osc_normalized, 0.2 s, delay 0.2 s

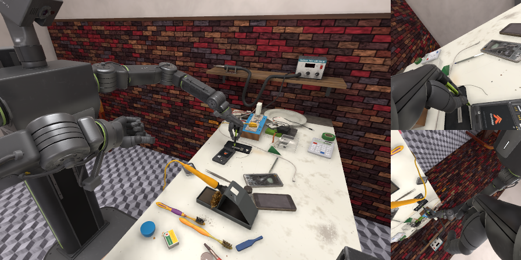R 485 -5 317, 60 76 -24, -79 54 -29, 16, tips 14 20 91, 14 59 92, 5 37 62, -8 34 56, -18 33 50. L 567 478 81, 9 -16 -98, -95 -30 -4, 0, tips 17 -29 104, 14 -45 106, 5 -38 53, -8 -34 48, -17 -32 45. Camera 762 -318 558, -40 78 -48, 89 46 0

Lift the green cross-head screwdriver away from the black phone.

[0.000, 0.000, 0.000, 0.000, 0.000, 0.000, 0.62, 0.000, 0.000, 0.000, 0.000, 0.000, 0.000, 0.000, 0.000, 0.000, 0.000, 0.000, 0.000, 0.000, 0.000, 0.000, 0.007, -0.004, 0.000, -0.002, -0.002, -0.493, 1.00, 0.000, 0.000, 0.000, 0.000, 0.000, 0.000, 0.000, 0.000, 0.000, 0.000, 0.000, 0.000, 0.000, 0.000, 0.000]
